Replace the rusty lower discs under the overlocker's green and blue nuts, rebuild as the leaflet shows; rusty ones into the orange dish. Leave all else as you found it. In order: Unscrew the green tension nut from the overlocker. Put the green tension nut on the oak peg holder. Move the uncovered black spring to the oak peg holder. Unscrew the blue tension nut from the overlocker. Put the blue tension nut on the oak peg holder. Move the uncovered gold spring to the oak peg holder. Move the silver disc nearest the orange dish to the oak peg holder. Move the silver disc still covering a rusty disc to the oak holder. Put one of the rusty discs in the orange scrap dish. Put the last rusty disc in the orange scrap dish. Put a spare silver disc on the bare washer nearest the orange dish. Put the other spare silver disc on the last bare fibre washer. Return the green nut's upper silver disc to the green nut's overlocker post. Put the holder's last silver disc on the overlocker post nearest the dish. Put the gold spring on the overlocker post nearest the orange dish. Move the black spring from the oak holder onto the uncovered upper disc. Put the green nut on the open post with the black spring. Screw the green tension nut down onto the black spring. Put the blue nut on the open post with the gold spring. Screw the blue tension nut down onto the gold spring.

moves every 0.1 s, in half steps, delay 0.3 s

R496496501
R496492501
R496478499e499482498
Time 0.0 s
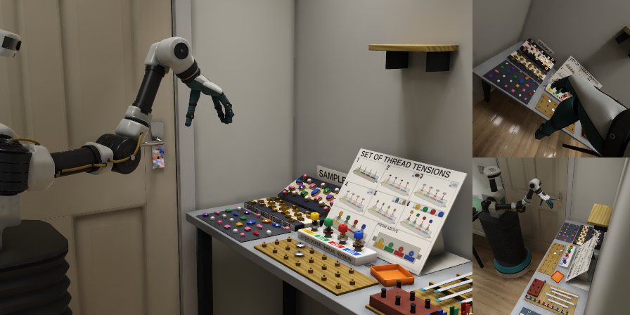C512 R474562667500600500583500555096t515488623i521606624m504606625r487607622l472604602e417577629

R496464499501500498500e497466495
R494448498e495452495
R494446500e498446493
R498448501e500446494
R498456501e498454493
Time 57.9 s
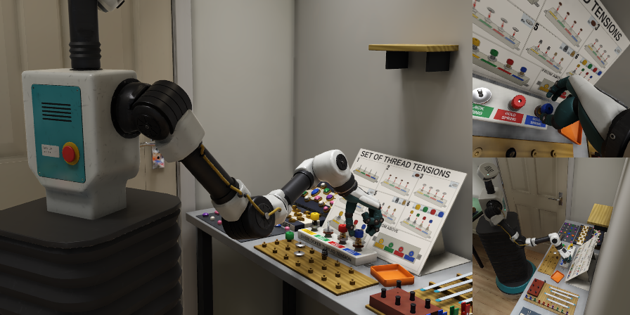C512 R582635637500600500596500528038t515517625i523570625m506571626r491540566l479539559e503605575

R440498472501502498500t502504499
R472494490501502498500t503502500
R498496510499502502500t503500500
R503496523499502502500i500494499
R498496525500502500500i500494499
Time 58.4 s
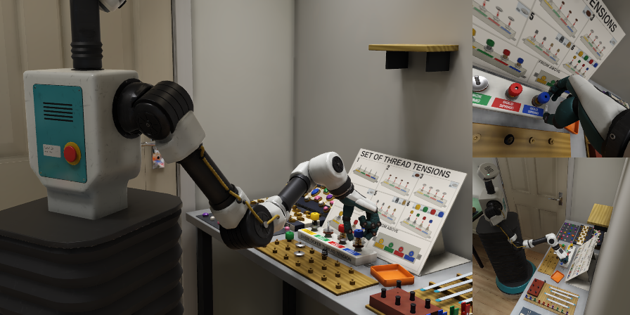C512 R576636632501600500597499525035t513523624i524575626m506571626r491540566l479539559e499609569

R490496524500502500500
R488496523502502501500i500494499
R492496523502504501500i500493499
R493496521m501498499
R488496519500502500500i500499500m501496499
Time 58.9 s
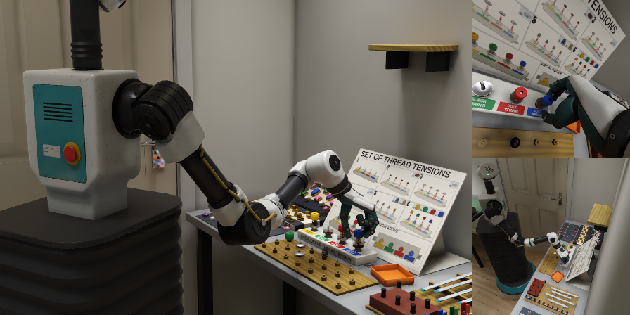C512 R577636637500600499597500523034t515523624i524573626m506571626r491540566l479539559e498607575

R485496515i500503500
R480496511500504500500m500495498
R505496504m499494498
R552496501500504500500
R563496495m499496499
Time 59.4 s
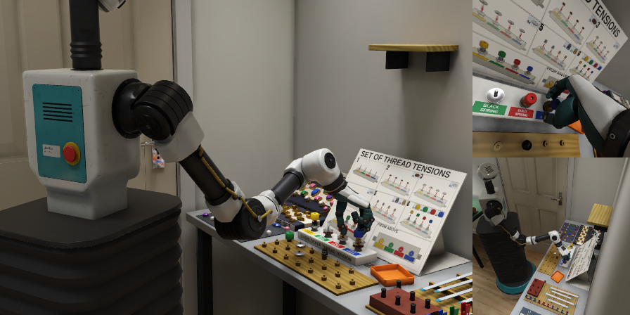C512 R574635642500600500598500521033t515523624i524569625m507573626r491540566l479539559e496607580

R529496489501504498500m500501500
R495496482m500502501
R488496477498502499500m500503501
R494498473498502499500t495501500
R503498473498502499500t492499500
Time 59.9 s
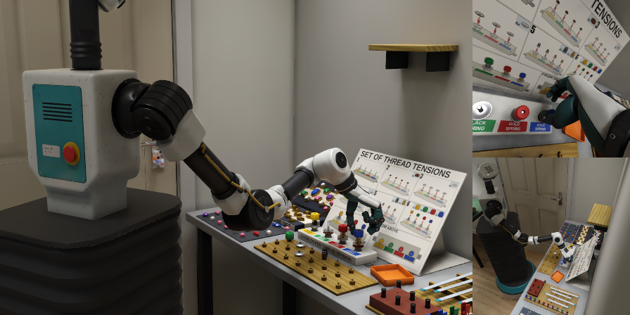C512 R582635642500600501599500517032t518522625i524570625m506568624r491540566l479539559e501603581

R510498472498504499500
R517498475t488498500
R496498470498502499500t482500499
R452498460
R443498460496502500500t478503499
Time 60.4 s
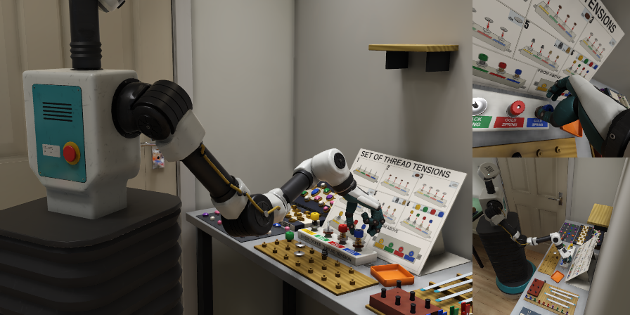C512 R582635638500600501599500514034t528522625i524570625m506571625r491540566l479539559e502604578

R470496483t485500499
R496496509500502500500t501500500i500498500
R505496524t506499501i500497500
R501496529500502500500t507499501
R493498527500502500500i500497500
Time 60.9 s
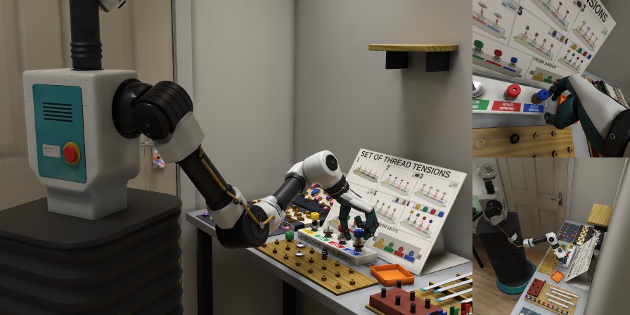C512 R576635632500600500599500512032t507524623i524572625m506571625r491540566l479539559e498608573

R495496517i500496500
R508494508
R513494501i500497499m500498500
R507494499i500500499
Ri500502500
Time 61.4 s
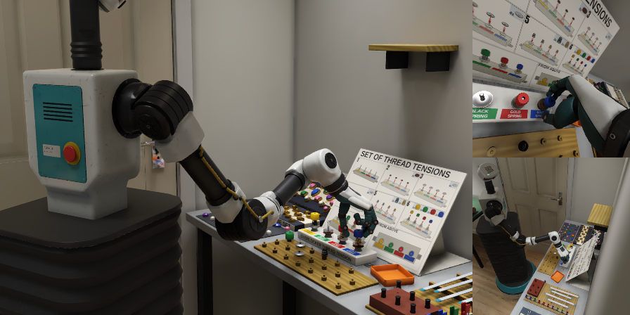C512 R577635638500600500599500510033t515523624i524570626m506572625r491540566l479539559e498606579

hold
hold
Rt500505500i500495500m500495500
hold
Rt500505500i500495500m500495500
Rt500504500i500495500m500495500
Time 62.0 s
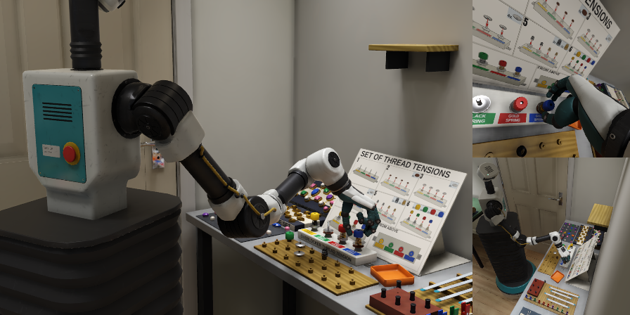C512 R579635638500600500599500510032t515523624i524570625m506570625r491540566l479539559e499606579

Rt500504500i500495500m500495500
Rt500499500i500495500m500500499
Rt500502499i500499499m500498499
Rt500507498i499498499m500496498r500500499l500500499
Rt501509498i499498499m500495499r500500497l501500497
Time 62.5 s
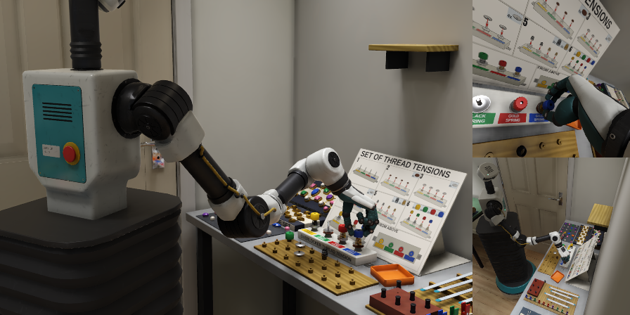C512 R579635638500600500599500510020t515528625i524563626m506564626r491540566l479539559e499606579

Ri499497499
Rr500500497l501501497
Rr500500497
Rl500500498
Rr499500497l500500498
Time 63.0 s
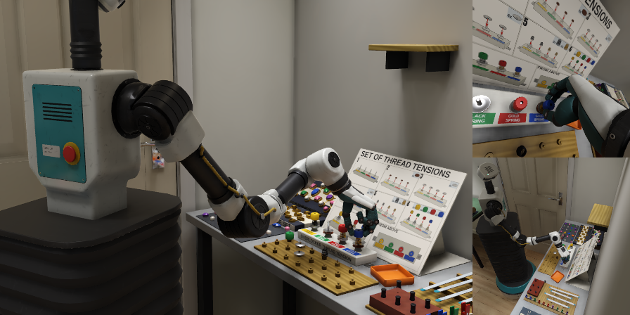C512 R579635638500600500599500510019t515529624i524562625m506563626r491540563l479539557e499606579

hold
R498496499500482500500
R498496499500446500500r500501499l500501499
R498496499500420500500
R496496498500412500500
R496496498501424498500t500509498i499496499m500495498r500501498l500501499
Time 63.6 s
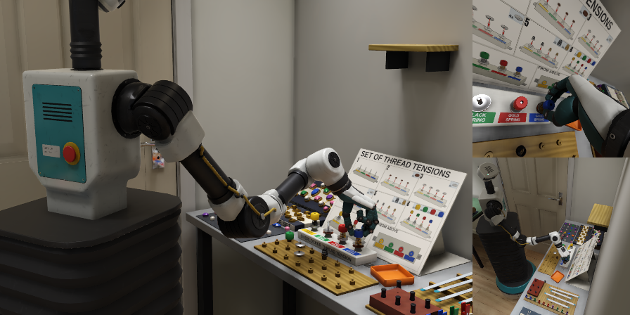C512 R579635638500600500598500521019t515529624i524562625m506563626r490540559l479540553e500606575

R497494501503444499500t500510498m500494498
R497492501502460501500l500501499
R497490501500474500500r500501499
R497492501500484500500t501509498m500495498l500500499
R498494499r500501499
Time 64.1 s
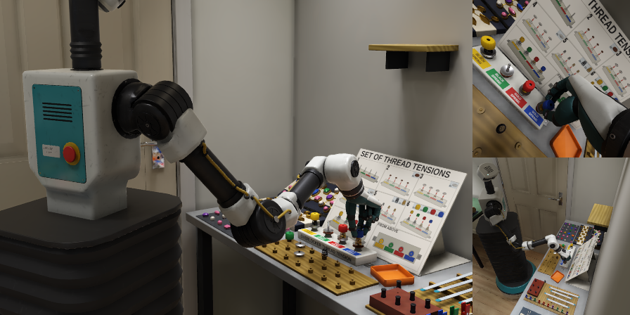C512 R579635638500600500565500576018t515529624i523562625m506563626r490541557l478541552e509604564

Ri500497499
hold
hold
R496486498
R494476498500502500500
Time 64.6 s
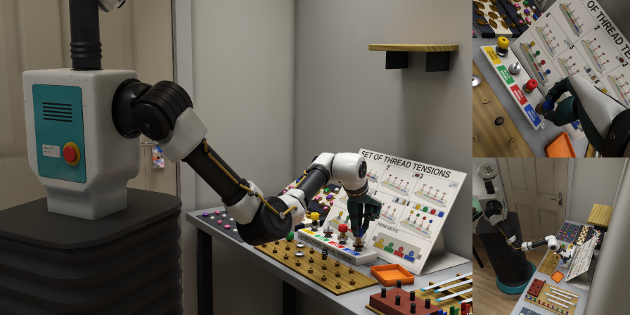C512 R579634638500600500556500583018t515529625i524562625m507563626r490542556l478542551e510603563

R483472488500510500500
R470476474500518500500
R451492457500522500500
R439512445500522500500t500510497i499496499r499501500
R440536448500522500500t500511497
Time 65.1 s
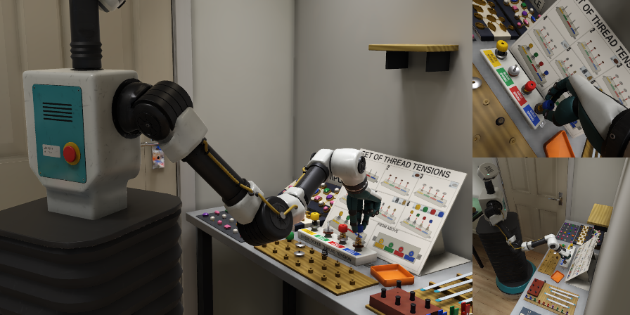C512 R577630636500600500561500579018t515529625i524562625m507563626r490542556l478542551e509604559

R452552460500524500500
R471556477499524502500m499494497
R485548489499522502500
R493534497500522500500
R496522500498522499500
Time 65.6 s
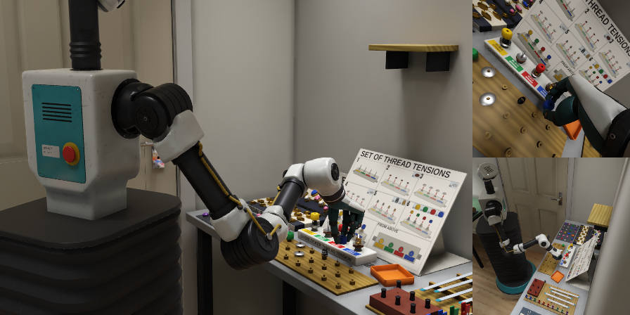C512 R563638624500600500577500564018t515529624i524562625m507563626r489543556l478542551e498612546

hold
R497498501500504500500
hold
hold
hold
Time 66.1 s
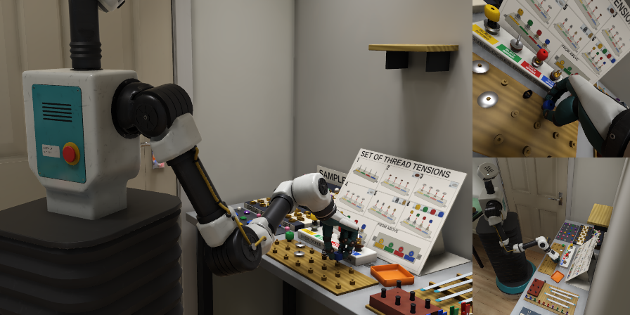C512 R562646623500600500586500551018t515529624i524562625m506563625r489543556l478542551e493615549

hold
R499498502
hold
hold
hold
R498500499
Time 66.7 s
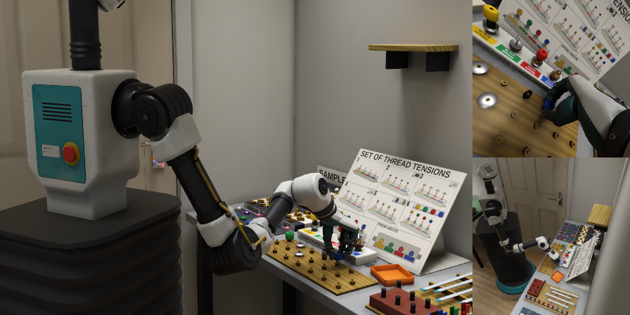C512 R562646624500600500586500551018t515529624i524562625m506563625r489543556l478542551e493615549

R497504501
R497504501
R497502501
R498500499
R498502499
R498502499
R497504501m500495499
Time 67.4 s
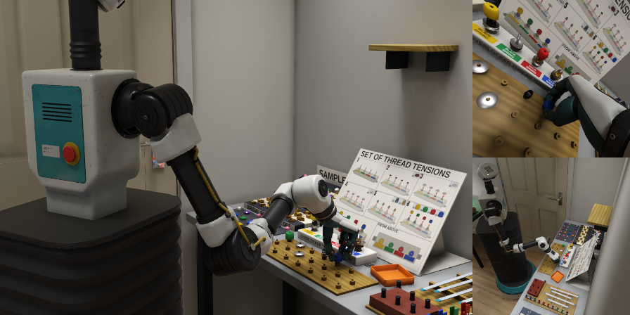C512 R562647624500600500586500551018t515529624i524562625m506563625r489543556l478542551e493615549

hold
R497498501
Rt501508498m500495498
Rt501507498i500497499m500496498
Rt501505499i500498500m500497499
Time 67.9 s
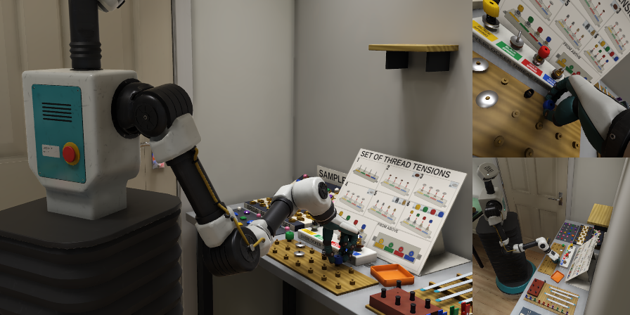C512 R562648624500600500586500551018t515529624i524562625m506563626r489543556l478542551e492615549

Rt500502500i500499500m500499500
R498496499t500499500i500501500m500501500
R498494499t500497500i500503500m500503500
R497492501t500496500i500505500m500505500
R499476502t500494500i500507500m500507500r500498503l501499504
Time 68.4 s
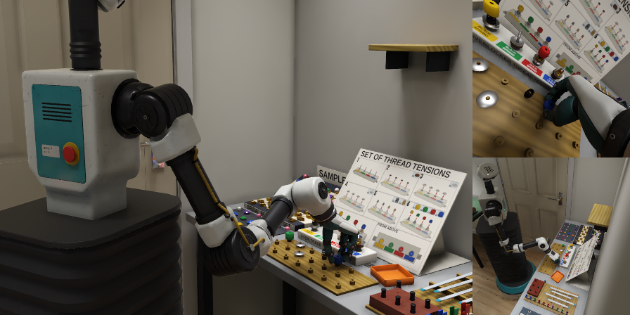C512 R562648624500600500586500551020t515528625i524562626m506563626r489543556l478542551e492615549

R499458502t500497500m500505500r500499503l500499503
R504440506r500498506l501498505
R513432514r500499503l500500503
R531438529l500501503
R547448542r500500502l500500502
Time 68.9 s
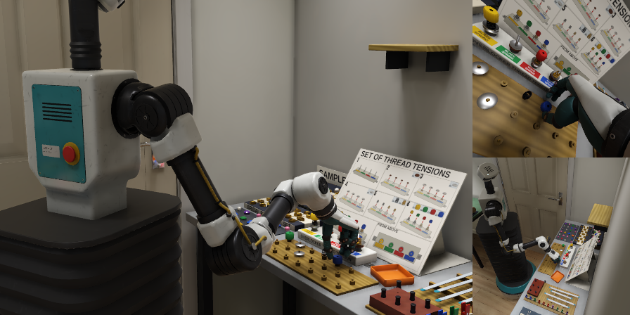C512 R562642624500600500586500551033t515523625i524570625m506571626r490542559l478541554e495614550

R555466550
R551486548r500500502
R538504538r500500502l501500501
R524518526l501500501
R510532511r500500502
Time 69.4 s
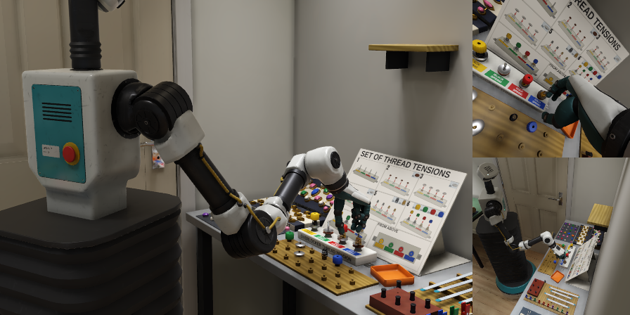C512 R572630632499600500586501551033t515523625i524570625m506571626r490541563l478540558e502609562

R502540501l500499501
R496534498
R496522500
R497508501
Rl501500500
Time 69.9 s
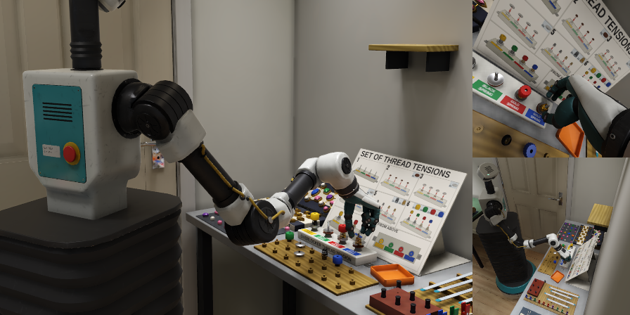C512 R579638638499600500586501551033t515523625i524570625m506571626r490541566l478539559e503607570

hold
hold
hold
R497496497
hold
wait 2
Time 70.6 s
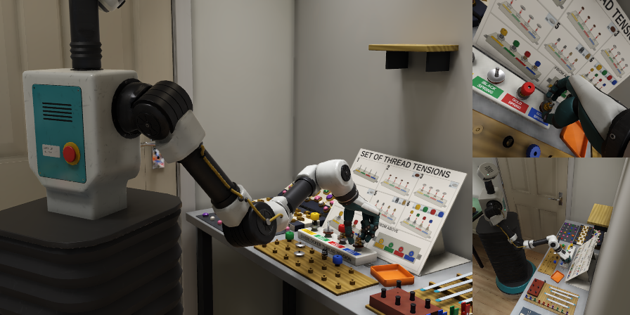C512 R579640638500600500586500551033t515523625i524570625m506571626r490541566l479539560e502607570

Rt500506500i500495500m500494500
hold
Rt500505500i500495500m500494500
Rt500505500i500494500m500494500
Rt500504500i500495500m500494500
Rt500504500i500494500m500494500
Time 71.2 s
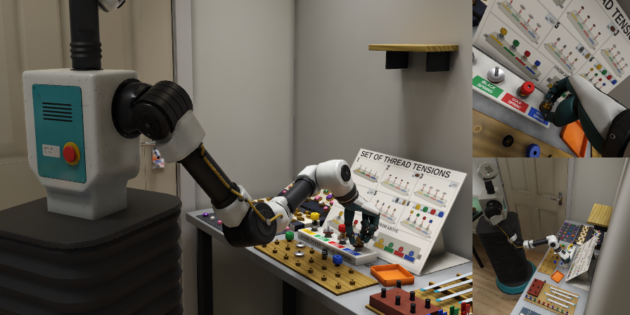C512 R579640638500600500586500551022t515528625i524565625m506565626r490541566l479539560e502607570

Rt500505500i500494500m500494500
Rt500505500i500494500m501494500
Rt500500499i499494500m500499499
R496496498t500504498i499498499m500497498
Rt501509497i499498498m500496497r500500498l500500498
